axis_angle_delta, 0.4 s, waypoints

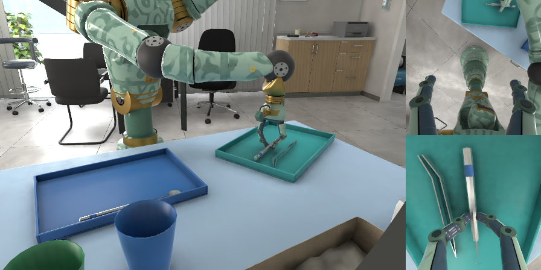R 513 -61 919, 0 0 -100, -100 1 0, 4, tips 0 -7 96, 0 7 96. L 336 39 1241, 0 0 -100, 0 -100 0, 83, tips 0 50 96, 0 -49 97. Camera 755 -636 1185, -56 74 -37, 80 60 1

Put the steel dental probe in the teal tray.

right position: 0.0 0.0 -0.4; gripper: 1.2; thumb: 0.0 -0.5 0.0; index: 0.0 0.5 0.0
left position: 0.0 0.0 0.0; rotation: 0.38 -0.87 0.33 0.1
